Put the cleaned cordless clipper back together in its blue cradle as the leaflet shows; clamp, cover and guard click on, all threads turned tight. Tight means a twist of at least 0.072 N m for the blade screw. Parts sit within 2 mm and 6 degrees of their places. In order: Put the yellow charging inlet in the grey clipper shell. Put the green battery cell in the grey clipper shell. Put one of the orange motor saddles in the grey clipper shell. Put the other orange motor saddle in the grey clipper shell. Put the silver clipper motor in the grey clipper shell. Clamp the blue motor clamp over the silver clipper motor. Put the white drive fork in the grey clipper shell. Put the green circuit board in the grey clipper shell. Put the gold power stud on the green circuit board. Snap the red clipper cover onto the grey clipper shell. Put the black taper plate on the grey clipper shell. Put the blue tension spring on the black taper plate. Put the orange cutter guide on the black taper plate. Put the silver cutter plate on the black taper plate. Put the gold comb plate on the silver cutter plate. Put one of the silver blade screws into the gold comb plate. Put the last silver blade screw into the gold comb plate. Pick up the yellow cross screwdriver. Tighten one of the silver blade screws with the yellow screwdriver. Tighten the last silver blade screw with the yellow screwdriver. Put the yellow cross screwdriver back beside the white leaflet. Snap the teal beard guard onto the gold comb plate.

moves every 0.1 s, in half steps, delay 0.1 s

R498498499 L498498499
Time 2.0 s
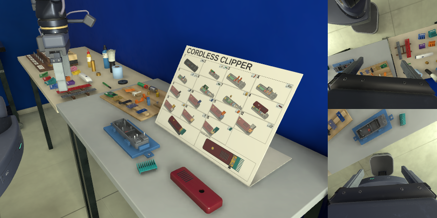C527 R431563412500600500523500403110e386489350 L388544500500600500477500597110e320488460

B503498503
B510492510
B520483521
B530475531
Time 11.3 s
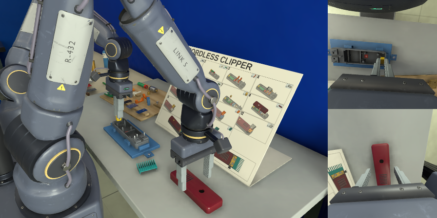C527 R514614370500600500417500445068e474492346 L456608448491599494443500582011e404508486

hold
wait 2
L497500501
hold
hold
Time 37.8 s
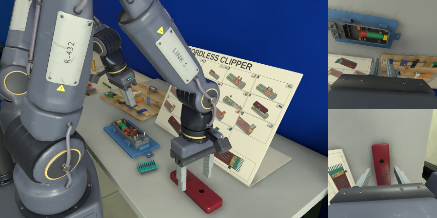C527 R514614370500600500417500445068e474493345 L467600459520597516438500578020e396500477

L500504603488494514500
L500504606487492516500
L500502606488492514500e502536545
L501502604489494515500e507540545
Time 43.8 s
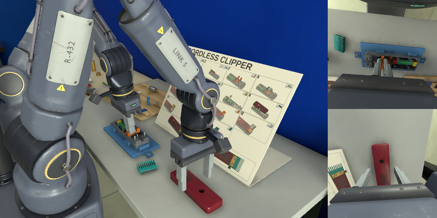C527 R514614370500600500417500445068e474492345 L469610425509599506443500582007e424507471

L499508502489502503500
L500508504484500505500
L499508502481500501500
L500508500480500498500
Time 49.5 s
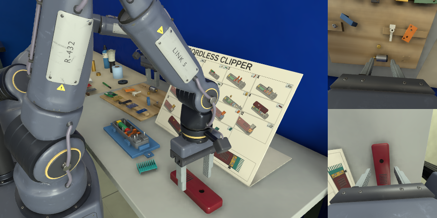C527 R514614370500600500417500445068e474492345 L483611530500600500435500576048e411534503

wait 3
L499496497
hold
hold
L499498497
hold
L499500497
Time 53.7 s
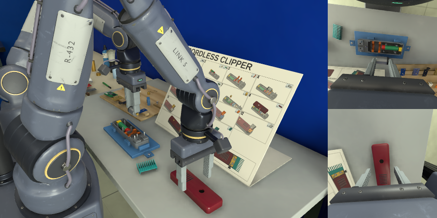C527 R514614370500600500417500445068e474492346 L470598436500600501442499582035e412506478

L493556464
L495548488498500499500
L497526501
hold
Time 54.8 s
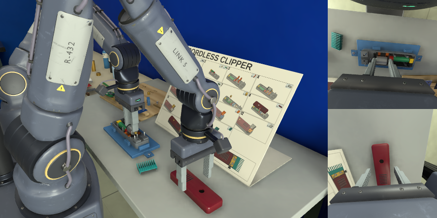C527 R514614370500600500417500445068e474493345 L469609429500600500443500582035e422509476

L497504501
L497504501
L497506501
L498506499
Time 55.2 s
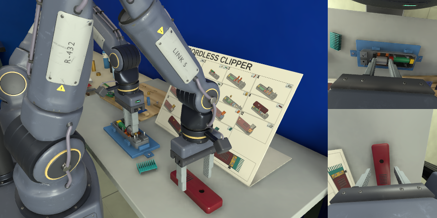C527 R514614370500600500417500445068e474493345 L469610429500600500443500582035e423510476

L498508499
L498506499
L497504501
hold
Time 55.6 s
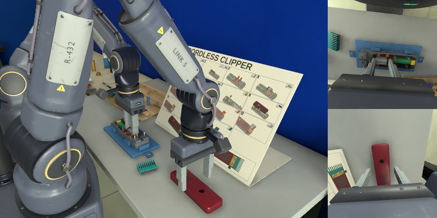C527 R514614370500600500417500445068e474493345 L469612429500600500443500582035e424510476

hold
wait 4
L496500500
hold
hold
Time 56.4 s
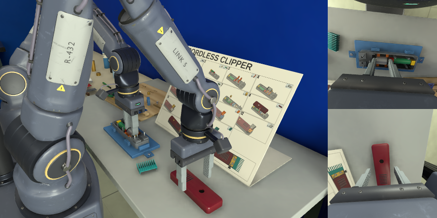C527 R514614370500600500417500445068e474493345 L469612429500600500443500582035e424510476

hold
L497500501500500500510
L497500501500500500505
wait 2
L498480499
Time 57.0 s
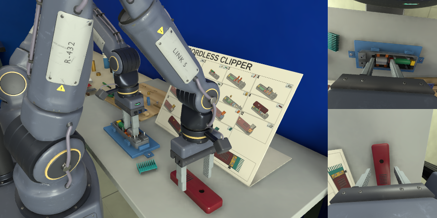C527 R514614370500600500417500445068e474493345 L469613430500600500443500582040e423510476

L499448502
L502434522500504500500e456482512
L505444556500512500500e451492526
L511468586500518500509e453504535
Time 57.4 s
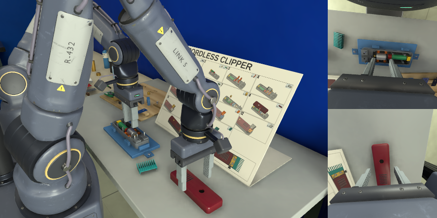C527 R514614370500600500417500445068e474492345 L469604431500600500444500583040e418508477

L515488605500522500500e460512539
L513500608500522500500e467518539
L514502611500522500500e472520537
L515502612502524501503e476522535
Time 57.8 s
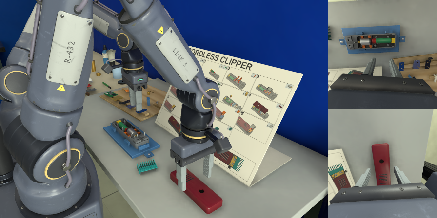C527 R514614370500600500417500445068e474492345 L472600451500600499456500590040e409509485

L513502608503524499493e482524531
L514502611501522498500
L513502608500522500500
L515510605502522501500
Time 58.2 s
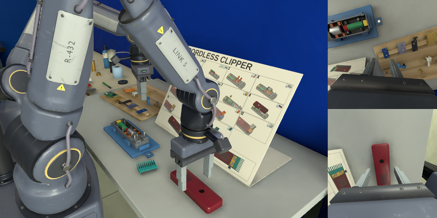C527 R514614370500600500417500445068e474492345 L476601475500600499472501596042e404514492

L513522596503520499500
L508534571501516498500
L504542539
L502532508e509522512
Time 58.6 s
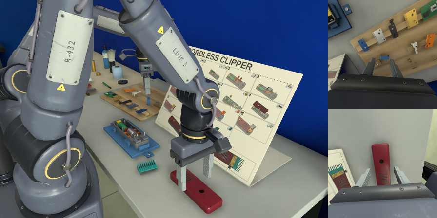C527 R514614370500600500417500445068e474492345 L479605494500600500486500599042e404521498

L498516499e505512507
Le503506504
hold
L499498497
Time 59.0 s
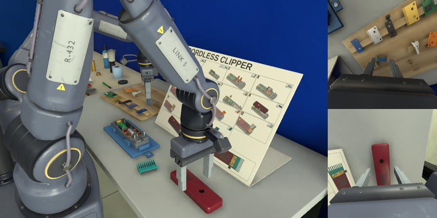C527 R514614370500600500417500445068e474492345 L479610496500600500487500599042e405524499

hold
hold
L499496497
hold
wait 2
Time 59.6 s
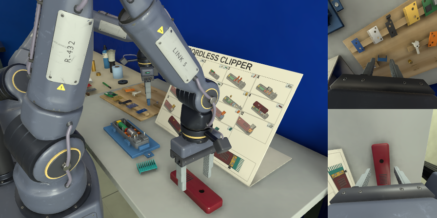C527 R514614370500600500417500445068e474492345 L479610495500600500487500599042e405524499

L500510500500498500500
L499520497
L499522497500498500500
L498518499
hold
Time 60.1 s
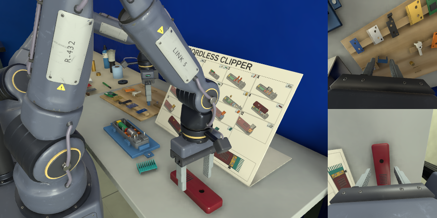C527 R514614370500600500417500445068e474492345 L479613495500600500486500599042e406525500

L498502499
hold
L498498499500500500480
hold
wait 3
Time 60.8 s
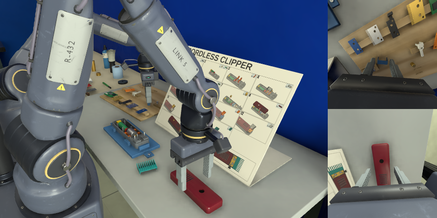C527 R514614370500600500417500445068e474492345 L479614495500600500485500599041e407526500

hold
hold
L498498499500500500492
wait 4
L498500499
hold
hold
hold
L498468499
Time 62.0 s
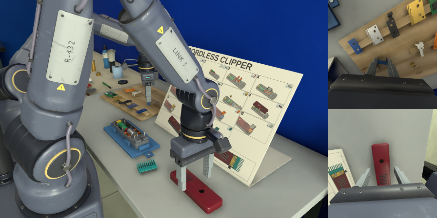C527 R514614370500600500417500445068e474492345 L479614495500600500485500599029e407526500

L498436499
L498416495
L496420486500502500500e486472483
L493440471500512500500
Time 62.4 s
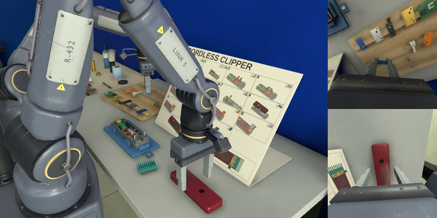C527 R514614370500600500417500445068e474492345 L479602495500600500486500599029e404521498

L490466456500524500500
L491486438500532500500
L489496430500534500500
L488500422500536500500
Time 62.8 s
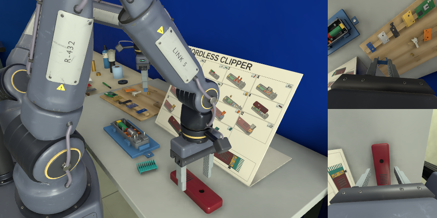C527 R514614370500600500417500445068e474492345 L478595485500600500503500600029e402517495

L487502424500536500500
L488502422500538500500e512500495
L487502424499536502500e515502497
L486502423499536502500e519502495
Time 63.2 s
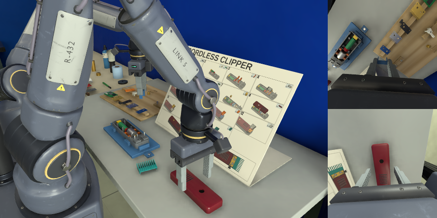C527 R514614370500600500417500445068e474492345 L475596469500600500530500595029e403515493

L486500423500536500500e520500493
L487500424500536500500
L487500424500536500500
L488502422500538500500
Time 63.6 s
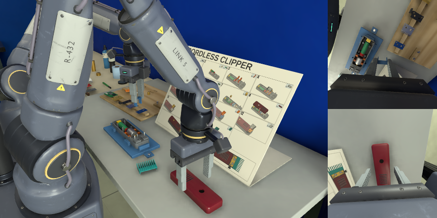C527 R514614370500600500417500445068e474492345 L473596453500600501553500584029e407515491

L487502424498536499500
L487502424498536499500
L488506427500536500500
L490522440500528500500
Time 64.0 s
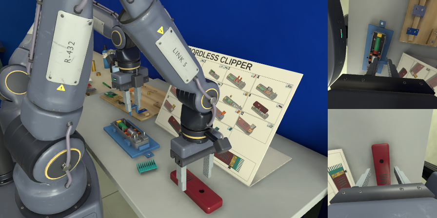C527 R514614370500600500417500445068e474492345 L470597437500600500574500567029e414515488

L492536457500520500500e541524496
L494544478
L496540491498504499500
L498524499
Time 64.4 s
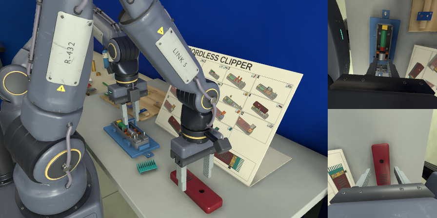C527 R514614370500600500417500445068e474493345 L469605429500600501582500557029e423519486

L497508501500500500500
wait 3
L498500499
hold
L498502499
L498504499
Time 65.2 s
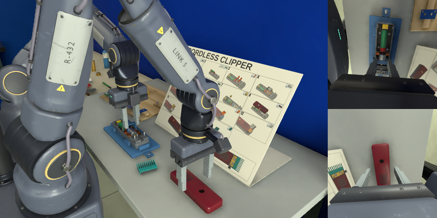C527 R514614370500600500417500445068e474493345 L469607429500600500582500557029e424520486

L498504499
L498504499
L498504499
L497504501
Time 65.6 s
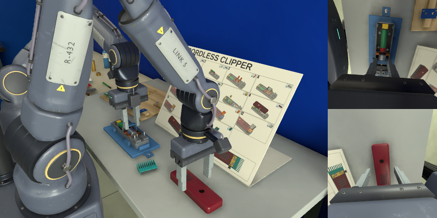C527 R514614370500600500417500445068e474493345 L469608429500600500582500557029e425520486

L497506501
L498508499
L498510499
L498510499
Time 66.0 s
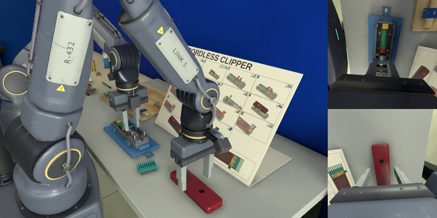C527 R514614370500600500417500445068e474493345 L469610429500600500582500557029e425521486

L498508499
L498508499
hold
L497502501
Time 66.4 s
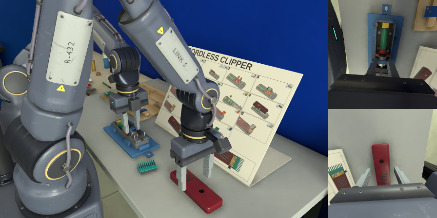C527 R514614370500600500417500445068e474493345 L469612429500600500582500557029e426522486

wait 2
L498502499
L498504499
L498508499
L498510499
L497512501
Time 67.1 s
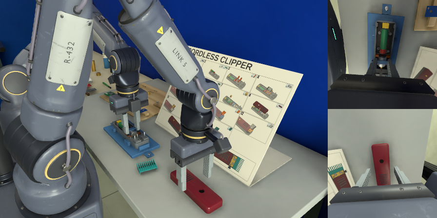C527 R514614370500600500417500445068e474493345 L469612429500600501582500557029e426522486

L497514501
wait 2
L497506501
L497500501500500500510
L497500501500500500507
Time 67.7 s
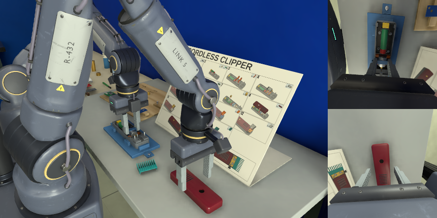C527 R514614370500600500417500445068e474493346 L469612429500600500582500557029e426522486

hold
hold
hold
L498498499
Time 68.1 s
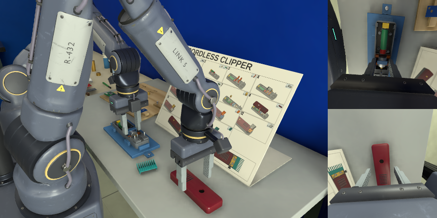C527 R514614370500600500417500445068e474493345 L469612429500600500582500557036e426522486

L498492499
L497466501
L497440505500498500500e474478501
L497440517500492500500e465478506
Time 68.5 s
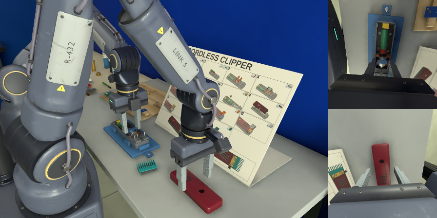C527 R514614370500600500417500445068e474493345 L469610429500600500582500557036e425520486

L496454532500482500490e458480509
L493476549500472500500e454484513
L494490563500464500500e452488517
L491500569500462500500e453492515
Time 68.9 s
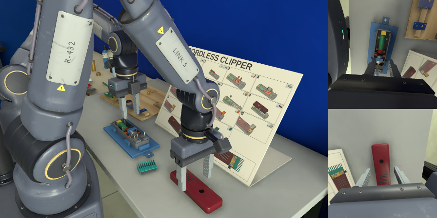C527 R514614370500600500417500445068e474492345 L469600436500600500575500567036e416516488

L492500571500462500500
L492500571501462498500
L491500569503462499500
L491502569502462501500
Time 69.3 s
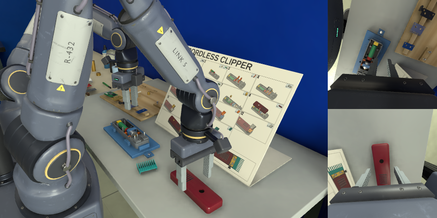C527 R514614370500600500417500445068e474493345 L468600451500600500553500585026e406514491

L493502570500462500500
L493500570500464500500
L491500569500464500500e472502509
L490500570500462500500e475502509
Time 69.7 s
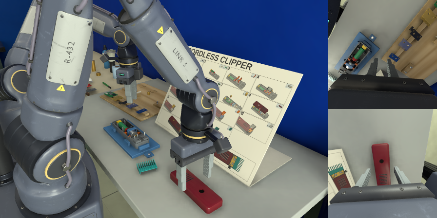C527 R514614370500600500417500445068e474493345 L467600465500600500529500596026e399512492

L491500569500462500500e478502506
L493500570502460501500e482500504
L491500569502462501500e484502505
L491500569501462498500
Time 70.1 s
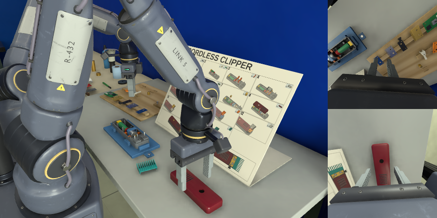C527 R514614370500600500417500445068e474492345 L465601480500600500501500600026e394513493

L493500570501462498500
L493500570500462500500
L491500569500464500500
L491502569502464501500
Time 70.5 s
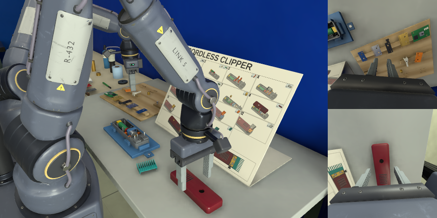C527 R514614370500600500417500445068e474492345 L464601495500600500473500596026e391513494

L491502569502462501500
L492502567500462500500
L494504563501464498500e500518516
L494522552501470498500
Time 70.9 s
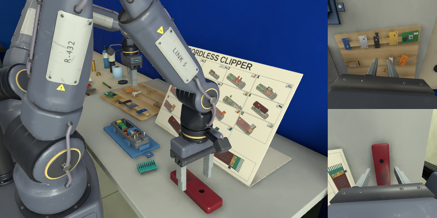C527 R514614370500600500417500445068e474492345 L463602510500600500448500585026e391515496

L495540538500478500500
L497548521
L499544506
L498526499503500499500
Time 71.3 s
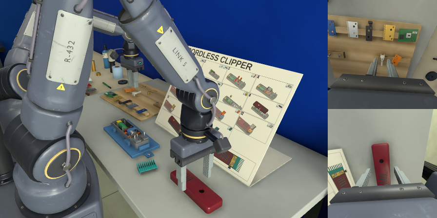C527 R514614370500600500417500445068e474492346 L462609518500600499435500576026e392520499

hold
hold
hold
L500512500500502500500
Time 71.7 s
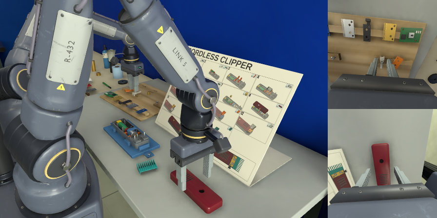C527 R514614370500600500417500445068e474492345 L462612518500600500435500576026e393521500

L498524499500504500482
L499520497
L499506497
hold
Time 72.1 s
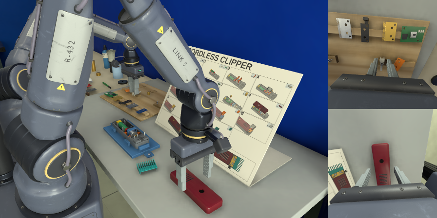C527 R514614370500600500417500445068e474492346 L462616519500600500436500577026e394523501

hold
hold
hold
L498498499500500500495
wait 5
L499466497
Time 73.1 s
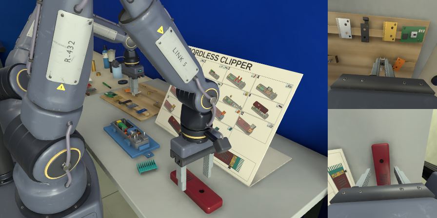C527 R514614370500600500417500445068e474492346 L462616518500600500436500577013e394523501

L499432497
L499414490e484470480
L500424479500502500500
L503446463500516500500
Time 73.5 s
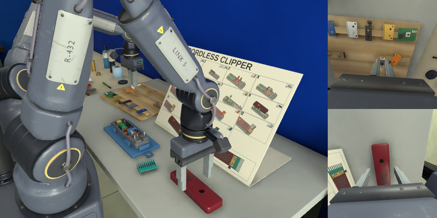C527 R514614370500600500417500445068e474492345 L462605518500600500436500577013e391518498

L506470444500530500500
L509490431500538500500
L508498424500540500500
L509500423499540502500
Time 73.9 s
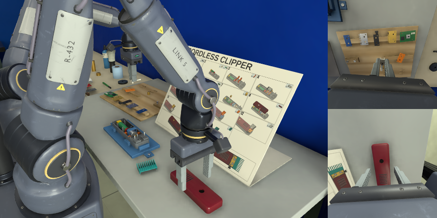C527 R514614370500600500417500445068e474492346 L463597507500600501451500587013e390513494

L509500423500538500500
L508500420498538499500e510500499
L507500422498538499500
L507500422500540500500
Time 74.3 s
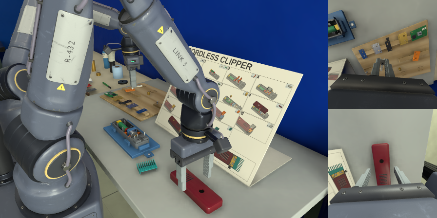C527 R514614370500600500417500445068e474492346 L465598491500600501477500597013e392512493

L509500423500540500500
L509500423500538500500
L510500421500538500500
L508502420500540500500e534510501
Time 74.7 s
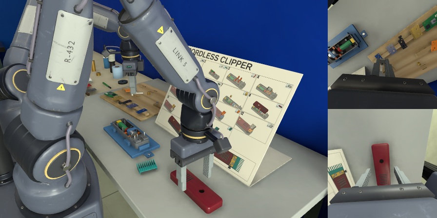C527 R514614370500600500417500445068e474492346 L467598475500600501506499600013e396511492

L507502422499538502500
L507500422497538501500
L508500420498538499500
L509500423500538500500
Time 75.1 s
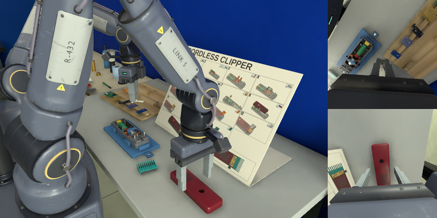C527 R514614370500600500417500445068e474492346 L469598458500600500534500594013e403513491

L508500424500538500500
L509500423500540500500e552516490
L508502420498540499500e555518487
L508502420498540499500e558516482
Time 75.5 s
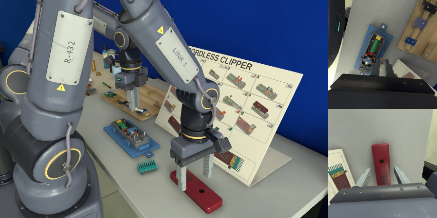C527 R514614370500600500417500445068e474492345 L471599442500600500559500581013e413515488

L507502426500538500500e557514477
L506516437500532500500e554520477
L505532450498524499500e548524483
L502544471498514499500e537524491
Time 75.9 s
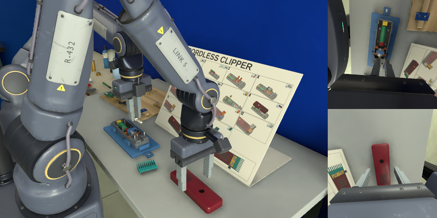C527 R514614370500600500417500445068e474493345 L473600427500600500579500562013e425518484

L499544490e526520499
L496528500e513514501
L497508501
hold
